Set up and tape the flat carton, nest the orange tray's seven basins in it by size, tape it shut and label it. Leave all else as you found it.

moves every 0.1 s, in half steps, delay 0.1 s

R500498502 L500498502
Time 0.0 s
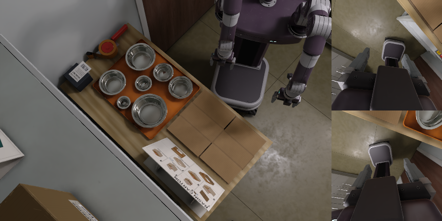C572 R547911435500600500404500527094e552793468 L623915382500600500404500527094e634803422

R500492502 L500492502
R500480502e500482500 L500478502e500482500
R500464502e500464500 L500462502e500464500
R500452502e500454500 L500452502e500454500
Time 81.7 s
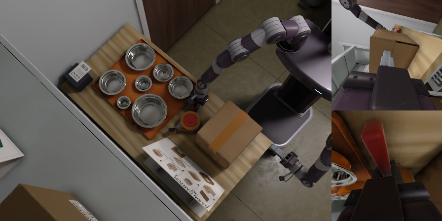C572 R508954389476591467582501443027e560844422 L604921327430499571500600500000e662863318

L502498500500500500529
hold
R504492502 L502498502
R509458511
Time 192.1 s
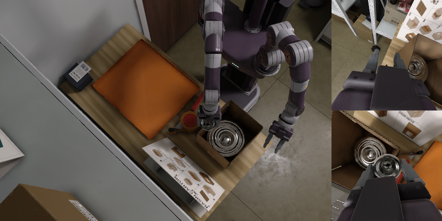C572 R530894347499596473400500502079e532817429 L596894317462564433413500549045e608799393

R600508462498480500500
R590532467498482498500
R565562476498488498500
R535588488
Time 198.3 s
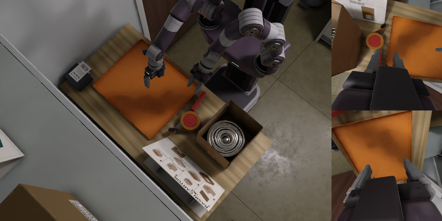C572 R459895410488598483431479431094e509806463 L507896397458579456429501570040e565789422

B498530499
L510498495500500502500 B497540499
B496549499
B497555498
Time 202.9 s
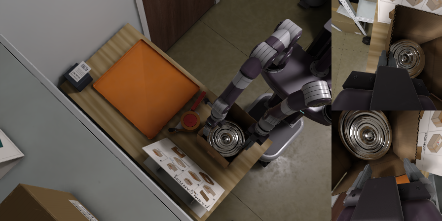C572 R530908349488598483430479431094e578812398 L570913324457579456429500571007e622804353

R481498525 L506498494511500513500
R470500534 L508500492513500515500
R464500538 L508500492513500513500
R462502540 L508500492513498513500
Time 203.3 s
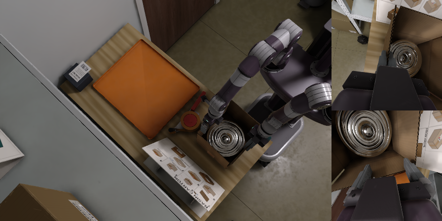C572 R526908355488598483430479432094e576812401 L571913323450578463430489571007e626804349

R466500536 L508500494513498511500
R488482505502500502500 L508500496508500506500
R514462469
R529460442498500506500
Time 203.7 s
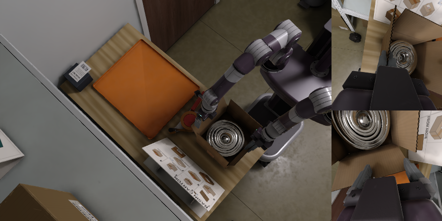C572 R521906358488598483430479432094e575811401 L572914322444577468432479570007e628805347

R532470428494498506500
R532474422494498506500
R531478420492500506500
R523488421492500506500
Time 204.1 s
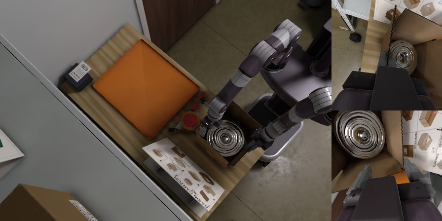C572 R527900343484597480431475432094e579810396 L572914322445577468432480570007e628805347

R516506427
R513532451
R515554477500500500500
R522558499
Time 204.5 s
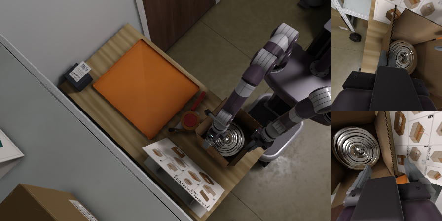C572 R530904330483596478431472433094e578815389 L572914322444577468432479570007e628805347

R531552514502500498500e506524498 Le498500498
R544534533504500496500
R557522551506500496500
R565530560508500492500
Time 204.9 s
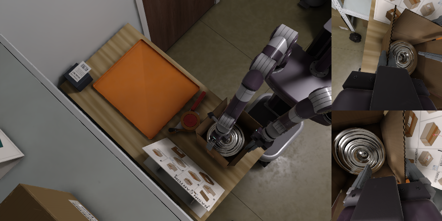C572 R536912334484596479431474433094e581816391 L572914322445577468432480570007e628804347

R561548558511498491500
R549566549513500489500
R540576538513500489500
R525580523513500489500
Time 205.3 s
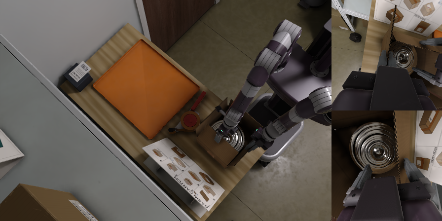C572 R547923345488598485430481431094e582818392 L573914322445577468432480570007e628805347

R511564513511500491500
R510502509
R513434513
R517396517500500500500
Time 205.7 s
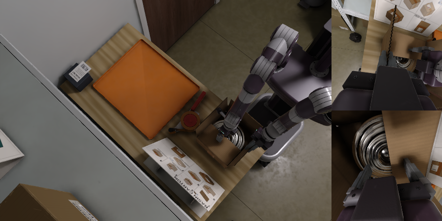C572 R549929347493599490429488430094e582818391 L573914322445577468432480570007e628804347

R519390519
R527396524e536426544 Le502500500
R536402534
R548424545
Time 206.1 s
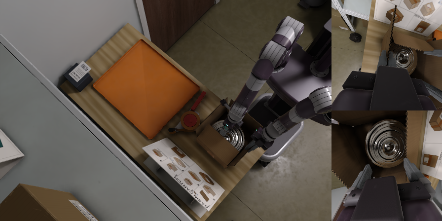C572 R554907352492599489429487430094e590803402 L573914322445577468432480570007e628805347

R553446551
R555476551502500500500
R549502547500500500500
R534528532498500502500
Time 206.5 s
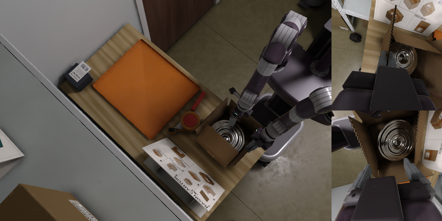C572 R564899362492599490429487431094e597794411 L573914322445577468432480570007e628805347

R513542511496500504500
R483536483490500507500
R458522458483500513500
R443512443477500519500
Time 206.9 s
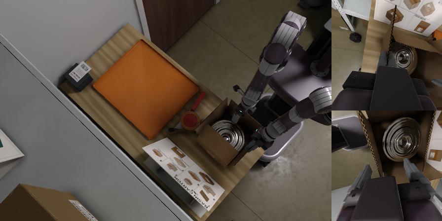C572 R564906362488598484430480432094e595797407 L573914322445577468432480570007e628805347

R439508438473500520500
R445512445471500520500e474518472 Le502500500
R455518453473500520500
R464526460477498517500 L502498502502502502500
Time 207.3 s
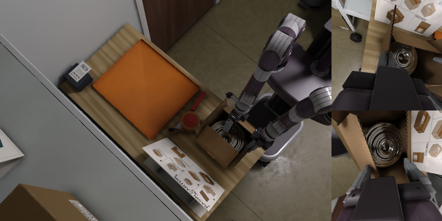C572 R553909351475591468434460437094e591802403 L573914321445577467431480569007e628805347

R460532462483498511500 L502498504
R464532468494500504500
R475526479506500496500
R490516491517500489500
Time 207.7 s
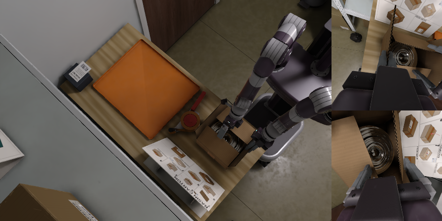C572 R545916343471587461436452440094e586810397 L573914322445577467430480569007e628805347

R498512498519500487500
R500514500515500489500
R502510502510500493500
R502510504510500493500
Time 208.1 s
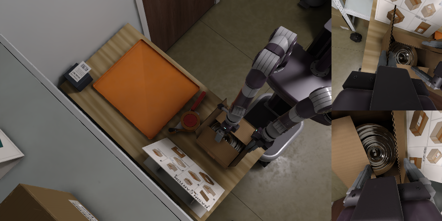C572 R544919342479594472433465435094e577804384 L573914321445577467430480569007e628804347

R502510508512500493500
R503516510513500491500
R511530515519500485500
R519544519525500479500
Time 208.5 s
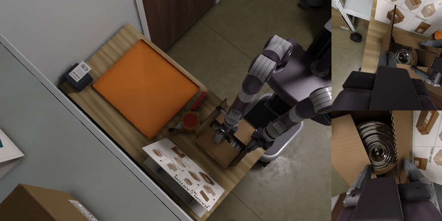C572 R545922342485597481431475432094e573806379 L573914321445577467431480569007e628805347

R519550519525500479500
R517546515521500483500
R513530511
hold
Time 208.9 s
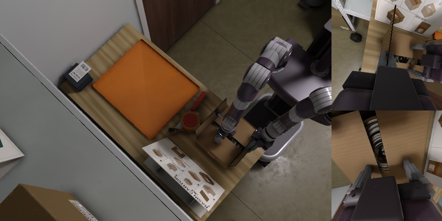C572 R547930345497600496429495430094e569813374 L573914322445577467431480569007e628804347

R510504509502500498500
hold
R508504506
L500498502502502500523
